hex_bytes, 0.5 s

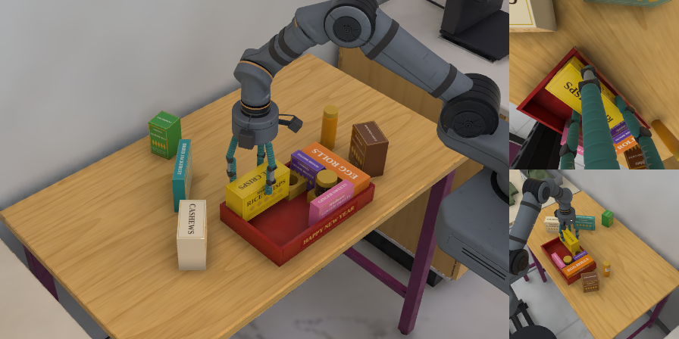R 19 1118 1247, 0 100 0, -68 0 73, 81. Base. Camera 1216, 1 66 75, 100 -2 0

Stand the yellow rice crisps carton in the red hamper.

8097FB8F8800800800620800800800
